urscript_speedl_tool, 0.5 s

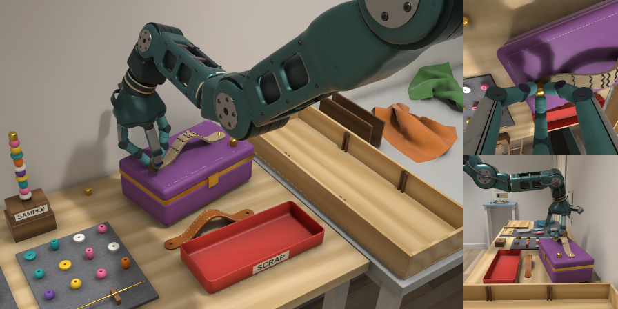R -132 636 928, 20 98 -2, 98 -20 -8, 12, tips 0 -15 152, 12 7 151, -12 7 151. Base. Camera 754, 2 56 83, 100 -3 0

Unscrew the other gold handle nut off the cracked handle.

speedl(in_tool([0.000, 0.001, 0.001, -0.01, 0.43, -2.16]), a=5)
rq_move(255)
set_thumb([0.000, 0.020, -0.012])
set_index([-0.021, -0.013, -0.017])
set_middle([0.021, -0.012, -0.015])
set_base([0.000, 0.000, 0.000])
